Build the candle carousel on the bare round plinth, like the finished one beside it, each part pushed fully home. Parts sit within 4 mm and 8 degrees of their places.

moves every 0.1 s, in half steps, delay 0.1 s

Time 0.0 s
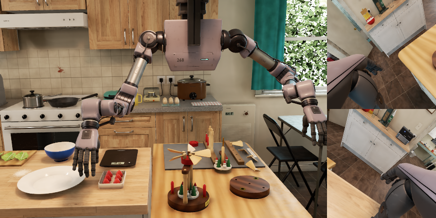C512 R434607517500600500502500400096t515488623i526605624m505606625r484606622l460602603e451569619 L653599564500600500498500600096t515512623i526395624m505394625r484394622l460398603e665544669

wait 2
Lr501511501l500502501
Lr504542494l505524507
Lr505562467l511553495
Lr503549448l512559467
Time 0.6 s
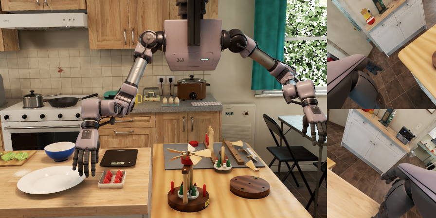C512 R434607517500600500502500400096t515488623i526605624m505606625r484606622l460602603e451569619 L653599564500600500498500600096t515512623i526395624m505394625r488440612l467427609e665544669

Lr501520459l507536454
Lr500503481l501509467
Lr500501493l499498486
Lr500500495l500499494
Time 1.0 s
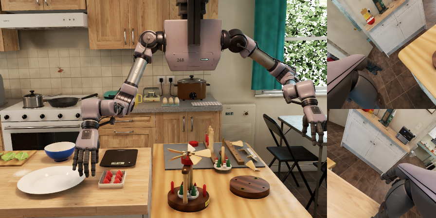C512 R434607517500600500502500400096t515488623i526605624m505606625r484606622l460602603e451569619 L653599564500600500498500600096t515512623i526395624m505394625r489461570l473462563e665544669

R510474505496498500500 Lt500496501i500503501m500504500
R527432512492494499500 Lt500493501i499507501m500507500
R538404519490492499500 Lt500491501i499510501m500510500r500500499
R540396521490492499500 Lt500490500i499510500m500510500
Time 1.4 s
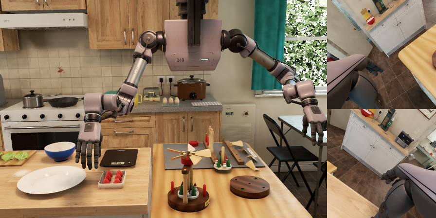C512 R439595519500600495505495400096t515488623i526605624m505606625r484606622l460602603e449570622 L653599564500600500498500600088t515505624i525403626m505401625r489460566l473462560e665544669

R542394521488492499500 Lt500490500i499509500m500511500
R542392519488492499500 Lt500490500i499509500m500511500
R542394519490492497500 Lt500489500i499510500m500511500
R542394519490492497500 Lt500489500i499510500m500510500
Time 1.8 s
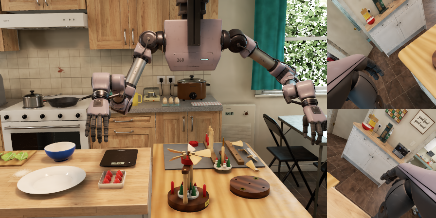C512 R447574523501599486511486402096t515488623i526605624m505606625r484606622l460602603e447569623 L653599564500600500498500600062t515492624i524415626m505415625r489460566l473462560e665544669

R542394521488492497500 Lt500489500i499510500m500510500
R542394521488492499500 Lt500490500i499510500m500511500
R542394519490490499500 Lt500490500i499511500m500511500
R542396519490490497500 Lt500491500i499506500m500505500
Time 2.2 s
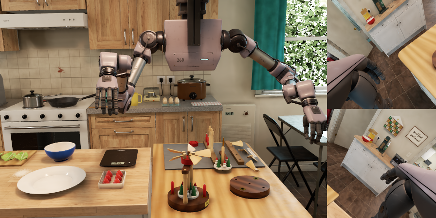C512 R456552527503598478516478404096t515488623i526605624m505606625r484606622l460602603e447566618 L653599564500600500498500600035t515479624i523428626m505429625r489460566l473462560e665544669

R531422513492494497500 Lt500497500i500505500m500505500
R515464507 Lt500497500
Lt500497499i500504499m500503499
Lt501489497i499507498m500505498r500499498l500500498
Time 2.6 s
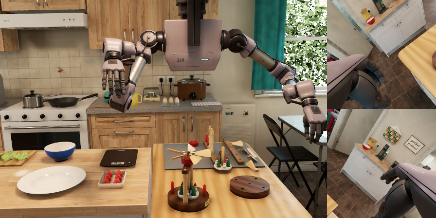C512 R460541528505597475518474405096t515488623i526605624m505606625r484606622l460602603e448564614 L653599564500600500498500600025t515474624i522434626m505434625r489460566l473462560e665544669

Lt500499500i500499500m500499500r500499500l500500499
R500494500 L500494500i500498501m500499501r500500501l500500501
R500480500e496480500 L500480500i500497501m500498501l500500501e502480500
R500464500e496464502 L500464500e500464500
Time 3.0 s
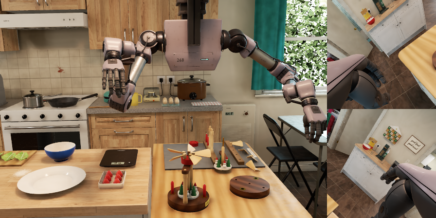C512 R460540529505597475519474405096t515488623i526605624m505606625r484606622l460602603e448563613 L653597564500600500498500600023t515472624i522434626m505434625r489460566l473462560e665542669

R498454500e498454500 L500452500e502452500
R500454500e498454498 L500454500e504450500
R500458500e498458502 L500458500e498458500
R500474500e501468508 L500474500e490478503
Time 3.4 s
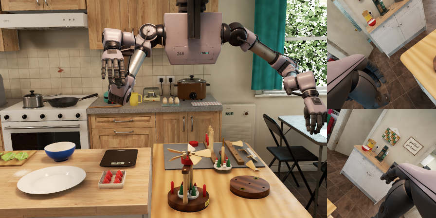C512 R460530528505597475519474405096t515488623i526605624m505606625r484606622l460602603e447553613 L653588564500600500498500600024t515472624i522434626m505434625r489460566l473462560e666532669

Le492494501
hold
L500500500
hold
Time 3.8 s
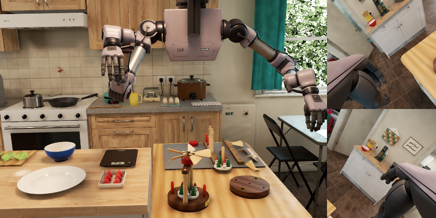C512 R460529529505597475518474405096t515488623i526605624m505606625r484606622l460602603e448552614 L653587564500600500498500600024t515472624i522434626m505434625r489460566l473462560e665532669

hold
B500498501
B499491505
B499480511
B498468518
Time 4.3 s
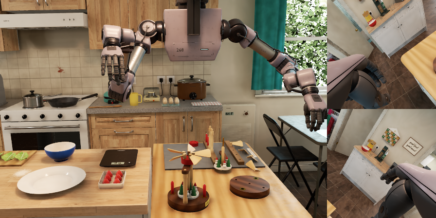C512 R459529528505597475519474405096t515488623i526605624m505606625r484606622l460602603e445552613 L652586565500600500497500600024t515472624i522434626m505434625r489460566l473462560e661531671

B498458524
B497449530
B497442534
B497436537
